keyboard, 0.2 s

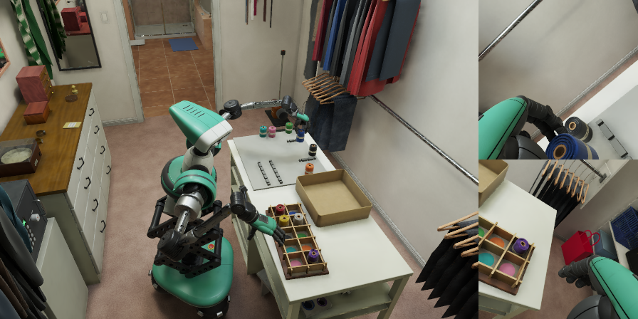R 100 1009 851, 0 100 0, 100 0 -2, 96, tips 15 -12 123, 21 106 124, 4 106 125, -13 107 122, -28 104 102. L 376 1090 1736, 1 100 1, -99 1 -16, 34, tips 15 -20 124, 24 -70 126, 6 -70 125, -10 -40 65, -21 -39 58. Base. Camera 1293, 0 60 80, 100 0 0

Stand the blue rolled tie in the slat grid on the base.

L> a9 r1 s47 e4 x2
